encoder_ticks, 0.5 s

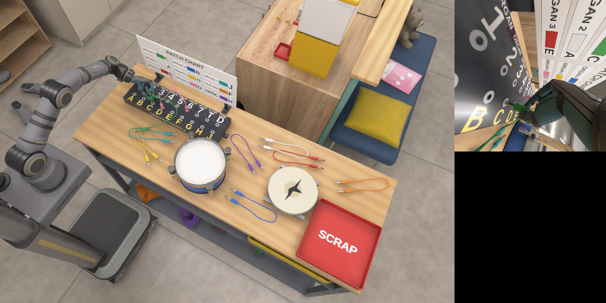R joints 0 58 6 64 -71 73 53, 586 -140 91, -45 -64 -63, 82 -58 0, 3, tips 14 28 104, 13 49 105, 5 38 53. Torso joints 581. Base. Camera -11 -874 1259, 39 22 -89, 48 -88 0
2047,2704,2119,2780,1243,2880,2650,3,14,28,104,13,49,105,5,38,53,581,0,0,2048

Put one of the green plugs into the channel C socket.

2047,2715,2117,2781,1241,2871,2665,0,15,36,102,15,41,103,5,38,53,581,0,0,2048
